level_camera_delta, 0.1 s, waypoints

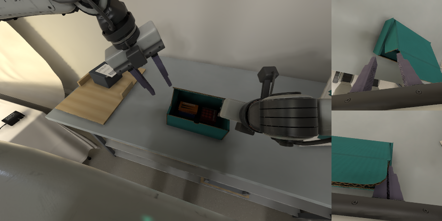R 229 357 263, 19 78 59, 94 3 -34, 2. L -19 271 311, 38 91 14, 88 -41 24, 50. Base. Head 17 52. Camera 484, 0 79 62, 100 0 0

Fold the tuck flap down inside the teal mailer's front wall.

R500500500499500501498 L507483494467478480500 B500500500 E495498
